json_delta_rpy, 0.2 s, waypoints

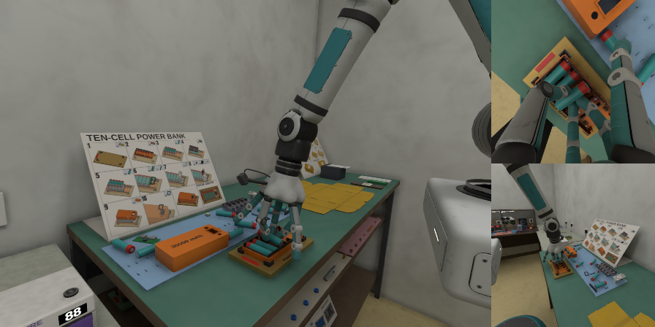R 453 36 49, 13 13 -98, -22 -96 -15, 14, tips 0 -19 146, 95 -31 143, 9 9 146, -8 11 147, -89 -29 145. Base. Camera 221 526 305, 53 -83 -16, -84 -54 3

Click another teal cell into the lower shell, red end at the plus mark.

{"arm": {"position": {"x": -0.7, "y": 0.4, "z": -3.2}, "rotation": {"roll": 0.6, "pitch": 4.8, "yaw": 0.0}, "grip": 0.00, "thumb": {"thumb_x": 0.0, "thumb_y": 8.7, "thumb_z": -4.8}, "index": {"index_x": 4.5, "index_y": -1.6, "index_z": -3.9}, "middle": {"middle_x": -0.4, "middle_y": -6.7, "middle_z": -3.0}, "ring": {"ring_x": 1.9, "ring_y": -7.9, "ring_z": -3.8}, "little": {"little_x": 0.4, "little_y": 0.0, "little_z": 0.2}}}
